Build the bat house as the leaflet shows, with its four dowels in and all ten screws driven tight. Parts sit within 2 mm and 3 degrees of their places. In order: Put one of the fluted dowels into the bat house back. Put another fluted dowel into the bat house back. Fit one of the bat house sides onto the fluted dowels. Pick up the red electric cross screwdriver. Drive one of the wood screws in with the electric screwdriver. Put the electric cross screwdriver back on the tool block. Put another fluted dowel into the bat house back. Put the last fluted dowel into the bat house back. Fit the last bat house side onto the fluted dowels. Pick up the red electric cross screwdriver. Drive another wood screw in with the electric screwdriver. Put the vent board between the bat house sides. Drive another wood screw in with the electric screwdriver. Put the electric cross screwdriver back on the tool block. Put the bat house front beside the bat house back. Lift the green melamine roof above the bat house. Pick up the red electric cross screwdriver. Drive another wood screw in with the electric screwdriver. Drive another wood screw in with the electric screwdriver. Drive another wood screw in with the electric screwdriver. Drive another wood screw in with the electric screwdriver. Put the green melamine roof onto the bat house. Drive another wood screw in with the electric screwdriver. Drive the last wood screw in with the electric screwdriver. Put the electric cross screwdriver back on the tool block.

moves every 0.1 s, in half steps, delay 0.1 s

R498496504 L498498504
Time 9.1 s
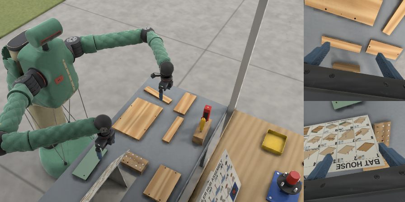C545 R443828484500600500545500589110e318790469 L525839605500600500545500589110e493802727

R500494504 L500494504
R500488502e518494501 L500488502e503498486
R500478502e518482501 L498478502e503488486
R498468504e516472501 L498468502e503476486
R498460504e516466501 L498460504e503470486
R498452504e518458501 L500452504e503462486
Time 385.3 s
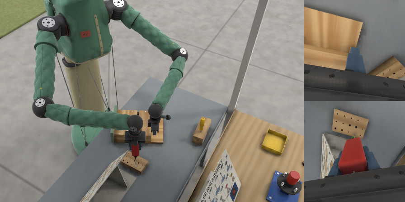C545 R480849502499600499600501498042e356790531 L508880554500600500498500400000e549808674

R500516500
R500514502500500502500
R498510502
R498508504
hold
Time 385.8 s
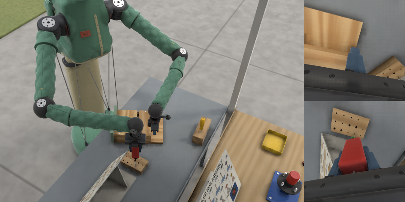C545 R480852501499600499600501497042e357791532 L508880554500600500498500400000e549808674

R500504502
hold
hold
L500496502
hold
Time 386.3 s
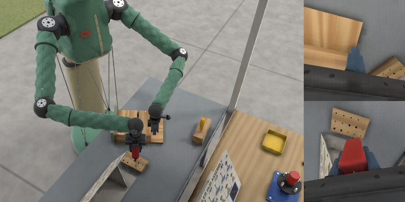C545 R480853501499600499600501498042e357791532 L508880554500600500498500400000e549808674

hold
hold
hold
hold
hold
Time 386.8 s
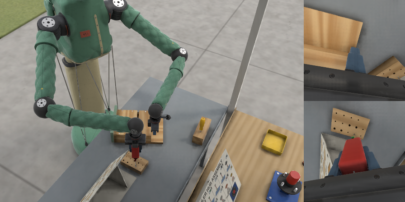C545 R480853501499600499600501498042e357791532 L508880554500600500498500400000e549808674

hold
hold
hold
hold
hold
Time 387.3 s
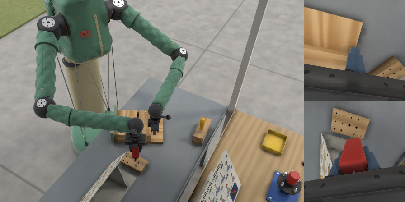C545 R480853501498600499600501498042e357791532 L508880554500600500498500400000e549808674

hold
hold
hold
R498490504 L499494518
R498470502 L500492538
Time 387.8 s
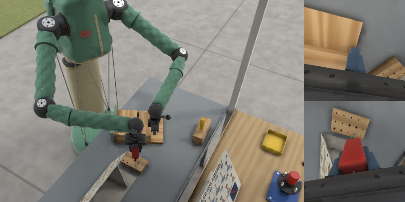C545 R480853502499600499600501498042e357791532 L508880555500600500498500400000e549808674

R500444502 L500486570
R502422506 L500480600
R499422520 L501478624500498500500
R498420532 L502478636e540488599
R499412552 L500478636
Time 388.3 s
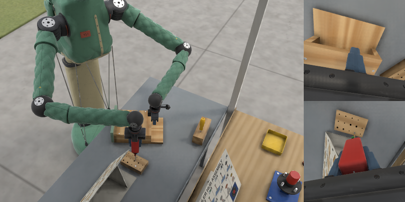C545 R480839503499600499600501497042e356786530 L508876577500600499499499400000e557807690

R496404568502502498500 L501482626
R476410569509508490500 L500494606
R452430567517516483500 L501504582
R424472574526526473500 L497514548
R409510587532530468500 L495518520
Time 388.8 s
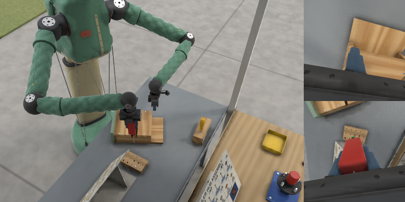C545 R474819520507600506599494490042e347781528 L509874604500600499499499400000e564804715

R400530594534532466500 L496514504
R402528596536534466500 L498504500500498498500
R404526599536534466500
R404526597534534464500 L500498502500500500500
R404526597534534464500
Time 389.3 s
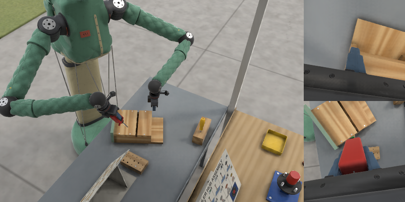C545 R450826544541587527586473457042e307795536 L508877605500600500500500400000e564805718

R406524593534532466500
R409524591534532466500e349480579
R411524585532530468500
R415520579530528470500
R417520577528528470500e392434570
